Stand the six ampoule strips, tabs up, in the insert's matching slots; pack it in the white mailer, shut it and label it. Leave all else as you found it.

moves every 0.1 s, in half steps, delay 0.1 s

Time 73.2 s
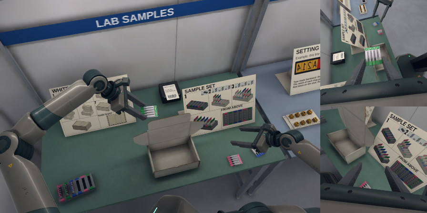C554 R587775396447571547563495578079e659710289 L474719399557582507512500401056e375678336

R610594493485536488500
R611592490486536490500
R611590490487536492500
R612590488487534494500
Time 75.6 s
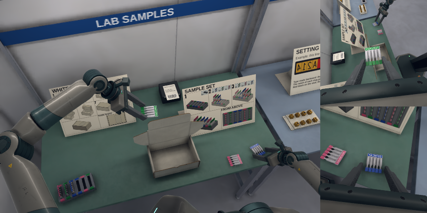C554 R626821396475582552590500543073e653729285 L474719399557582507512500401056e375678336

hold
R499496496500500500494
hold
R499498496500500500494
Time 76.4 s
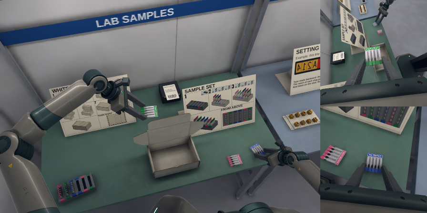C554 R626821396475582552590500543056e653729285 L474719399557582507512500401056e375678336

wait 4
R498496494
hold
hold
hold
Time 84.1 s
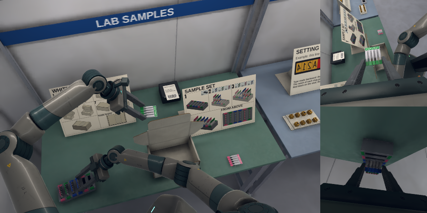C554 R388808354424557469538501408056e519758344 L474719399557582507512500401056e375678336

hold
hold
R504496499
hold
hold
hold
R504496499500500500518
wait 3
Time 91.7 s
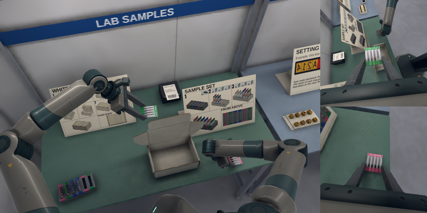C554 R585821386556582511520500402056e619728351 L474719399557582507512500401056e375678336

R499498498500500500494
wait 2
R492474496501500502500e501484508
R479448495499498504500
R446426492496498514500
R413420488493498522500
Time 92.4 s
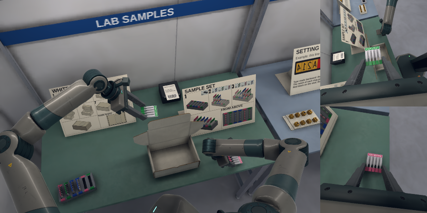C554 R584816386555583512521500402056e620725352 L474719399557582507512500401056e375678336

R388420484491498529500
R378420484488498532500
R374424481489496534500e473480531
R372426480487496534500
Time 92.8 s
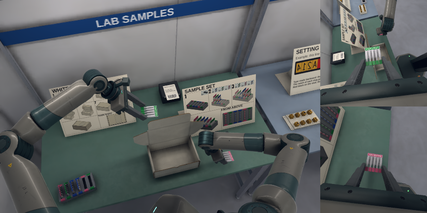C554 R566803384540591508522499403056e618722356 L474719399557582507512500401056e375678336

R369430478487496536500
R364434476488496538500
R363440472486496539500
R360444471486496539500e454504527
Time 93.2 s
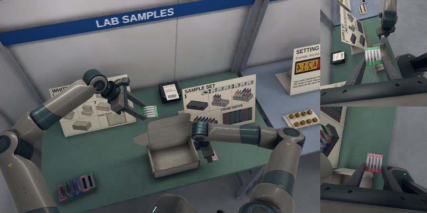C554 R543792381520598502525497403056e612720361 L474719399557582507512500401056e375678336

R359452467486496539500e452508526
R356460464487496541500e449514522
R354472460487496541500e449522518
R352480459488498543500
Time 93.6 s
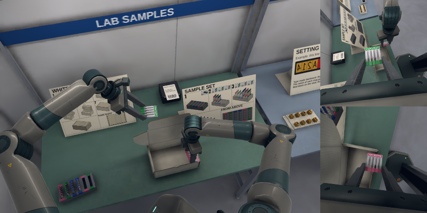C554 R520784376498600495528496404056e604722365 L474719399557582507512500401056e375678336

R351488457488498543500
R351492457488496543500
R353496457486496543500
R352498459488496543500
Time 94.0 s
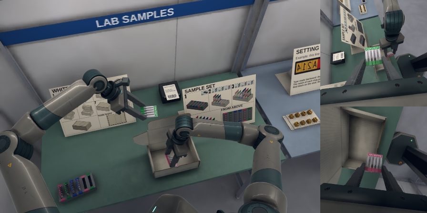C554 R495782370474596487531496405056e594730366 L474719399557582507512500401056e375678336

R354502458488496543500
R354504458488496543500e435562485
R354508460488496543500e434564481
R354512465487498541500e428566477
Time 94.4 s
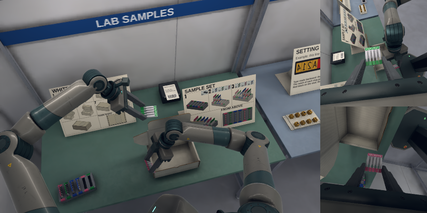C554 R470783363453586479535496406056e583740364 L474719399557582507512500401056e375678336

R355514469489498540500e422566472
R355512473489498540500
R355512475490498538500
R355512479491498535500
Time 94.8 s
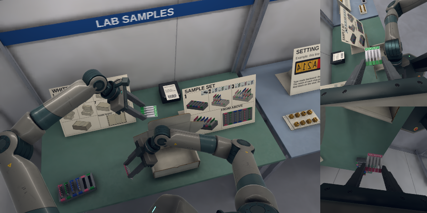C554 R445785359435571472537498407056e569751360 L474719399557582507512500401056e375678336

R356512483493498528500
R357512487495500521500
R360514488
R361516490
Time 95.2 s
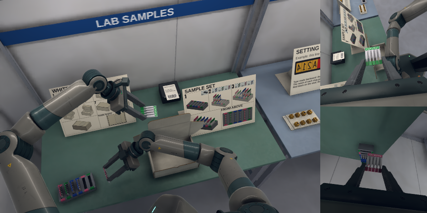C554 R421786357425558468539499408056e550756355 L474719399557582507512500401056e375678336

R361516492
R370514493
R407510495
hold
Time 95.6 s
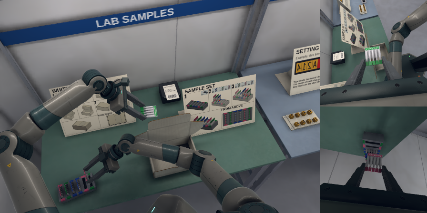C554 R397789356425557467539499408056e528754353 L474719399557582507512500401056e375678336

hold
R504500499
hold
hold
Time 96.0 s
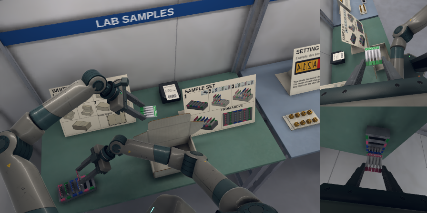C554 R394789356425558469538500408056e526754353 L474719399557582507512500401056e375678336

hold
hold
R504500499
hold
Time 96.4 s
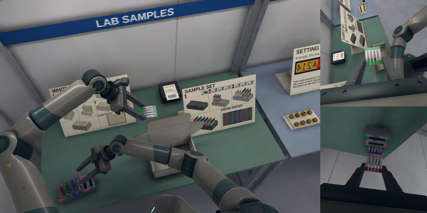C554 R393790356425558469538500408056e526754352 L474719399557582507512500401056e375678336

hold
hold
hold
R506514500499500503500
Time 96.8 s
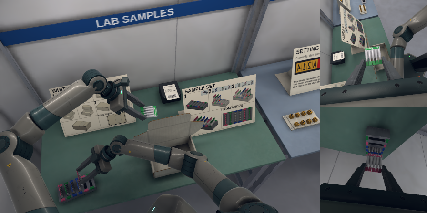C554 R394790356425558469538500408056e526754352 L474719399557582507512500401056e375678336

R507532502499500504500
R510546503500502506500
R508548504
R507546502
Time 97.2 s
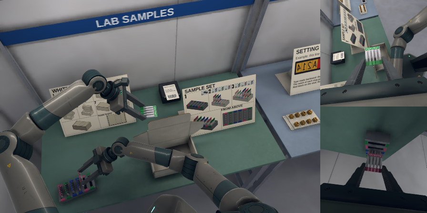C554 R395797356423556469538500408056e527757350 L474719399557582507512500401056e375678336

R504544499
R503542497
R503540497
R504534499
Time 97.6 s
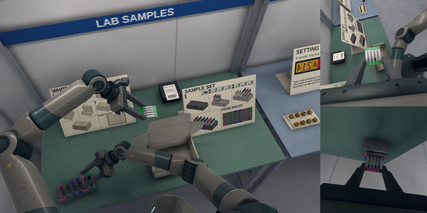C554 R395804356423555469538501407056e527759347 L474719399557582507512500401056e375678336

R503526501
R502514499
R502506499
hold
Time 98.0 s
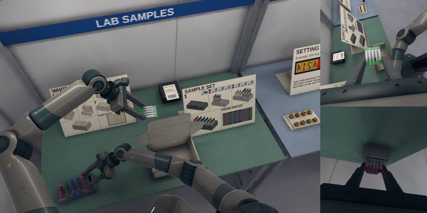C554 R395808357423556469538501407056e526760346 L474719399557582507512500401056e375678336

R503498497
hold
hold
R504496499498500501518
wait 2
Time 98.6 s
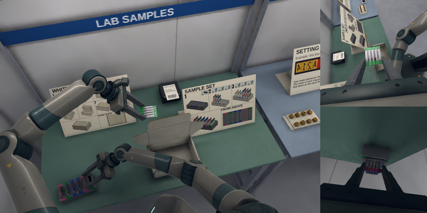C554 R395808356423555469538500407074e526760345 L474719399557582507512500401056e375678336

hold
R509486501 L491518486494500506500
R521462505 L470552464480498516500
R547448507 L446584445469498526500
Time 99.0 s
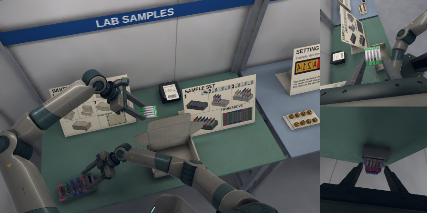C554 R395807357423555469538500407074e527760346 L473721398556583505512498401056e375678336

R580450505 L429596436463498534500
R610462499 L417596434461498539500e506502504
R630472494 L406588433461496546500e508490506
R637474492501498502506 L400584434465496551500
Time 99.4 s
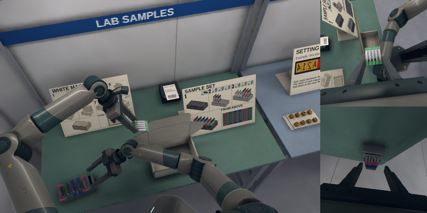C554 R408800358423556469537500407074e544761350 L460737388540591488516481403056e374679335

R639476491 L394580436466496554500
R638474494 L393580438469498558500
R637472496 L392580441473498562500e529500522
R637468496 L393584444477500567500e537504527
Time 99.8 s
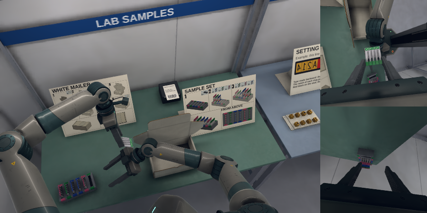C554 R431796356423555470537501407080e567762350 L442751378511595471526469408056e376679337

R635464497 L395586448482502570500e546510533
R636462494 L398588451486504573500e553520536
R634460495 L400588453490504574500e555530536
R633458493 L403588454496506573500e557538535
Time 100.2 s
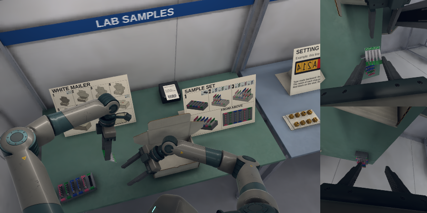C554 R454790356422555470537501407080e589757347 L425766369474589461537472411056e383681341

R633458491 L406590455501510574500
R632458489 L408590456505512573500
R631458487 L413590457508514569500
R629458488 L430574465509514556500
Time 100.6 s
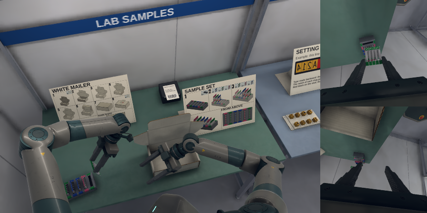C554 R476783355422555470537501407080e610749342 L409782362438570464542490410056e392691346

R629458486 L456546477
R629456486 L481518490505506515500
R631456486
R631456486
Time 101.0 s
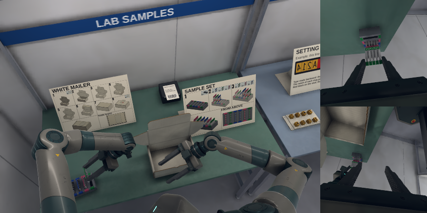C554 R499776353422555469537501407080e629737333 L401789359424557470538501407056e396696347

R628458484
R628458484
R628458484
R606464488
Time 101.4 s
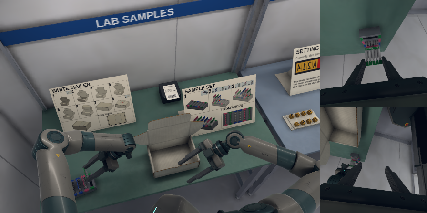C554 R521769350422555469537501407080e645721322 L402789359423557470537502407056e396696347

R564478490
hold
R503498497
R497498499
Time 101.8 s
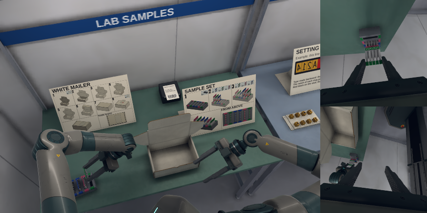C554 R532766349422555469538501407080e650713318 L402789359424557470537502407056e396696347

hold
hold
hold
L499498498
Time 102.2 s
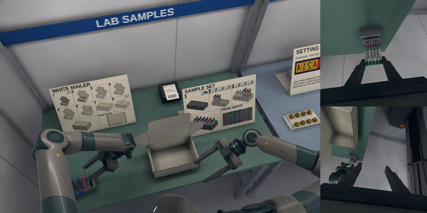C554 R532766349423555469538501407080e650713318 L401789359424557470537502407056e396696347

R497498497
R497498497
hold
hold
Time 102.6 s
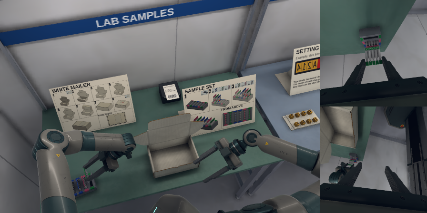C554 R532766349423555469538501407080e650713318 L402789359424557470537502407056e396696347

L497518497
R499498496 L497536497
L495550498
L496552499500500500500
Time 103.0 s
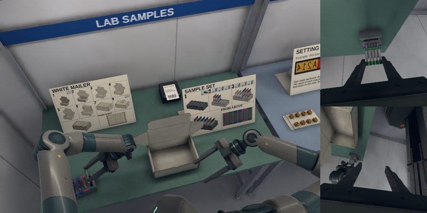C554 R532765349423555469538501407080e650713318 L401794359423557470538501407056e397700347

L497548499
L499546498e520532503
L499544498
L499542498
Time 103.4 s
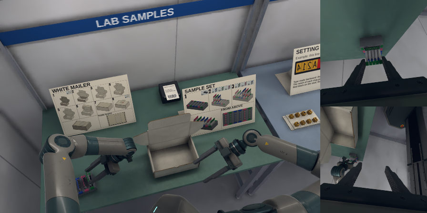C554 R532766349423555469538501407080e650713318 L401802359423557469538501407056e400706347

L497536499
L497528497
L499516496
L499506496
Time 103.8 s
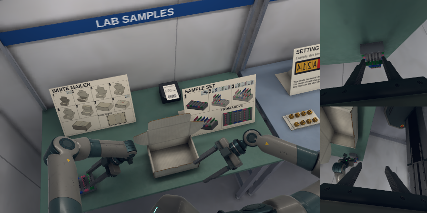C554 R532765349423555469538501407080e650713318 L401808359424557470538501407056e401710347

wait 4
L499500498
hold
hold
L497500499
hold
hold
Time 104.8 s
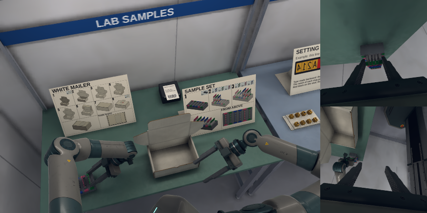C554 R532765349423555469538501407080e650713318 L401808359424557470538501407056e401710347

hold
L499500498500500500518
hold
hold
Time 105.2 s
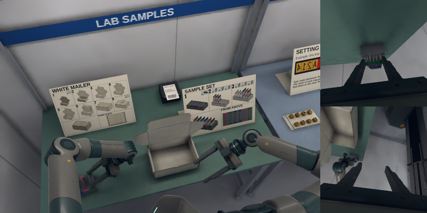C554 R532765349423555469538501407080e650713318 L401808359424557469538501407074e401710347

L499498496
L501494497
L511472502
L515450507502500495500
L496438512511500477500
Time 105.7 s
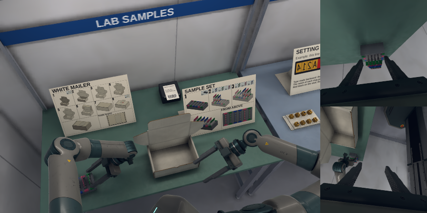C554 R532765349423555469538501407080e650713318 L402806360424557470538501407074e401708347

L467440514518500455500
L440448517527498438500e326396417
L431456520529498426532e312406384
L428466519532498423500e315430355
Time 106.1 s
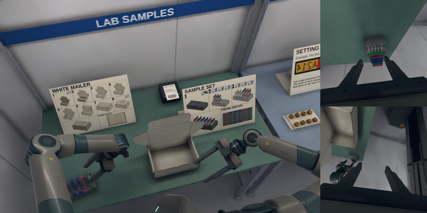C554 R532766349422555469538501407080e650713318 L397797363441577476538501408074e377692337

L433474515533500420500e325456331
L437490497533500420500e342488312
L441504476533500420500e359506295
Re498502505 L447520453534500422500e385528288
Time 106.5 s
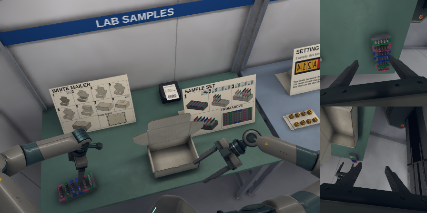C554 R532765349422555469538501407080e650713318 L386793365482598492538499408106e348687307

L457528439536500422500e409536292
L475528430536500422500
L491526433533498427500
L500516453524498447500
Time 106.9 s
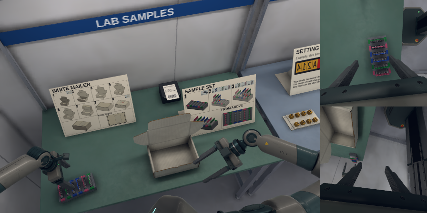C554 R531765349423555469538501407080e650713318 L380798355527596510537499407106e335693275

L500506477513498472500
hold
hold
hold
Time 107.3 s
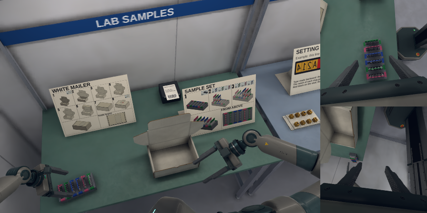C554 R531765349423555469538501407080e650713319 L380799351543589517538499408106e334696268

hold
hold
hold
L503500497
